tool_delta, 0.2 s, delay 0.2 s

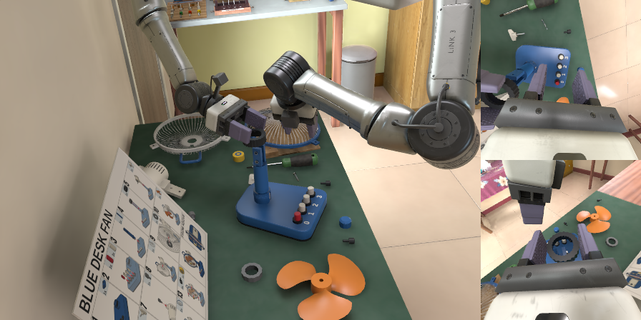R -20 566 977, 80 26 -55, -56 -2 -83, 54. L 90 570 975, 18 92 36, 91 -1 -42, 46. Base. Camera 812, -5 55 83, 100 9 0

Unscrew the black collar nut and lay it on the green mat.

R467572456446503515491 L500500500 B500500500
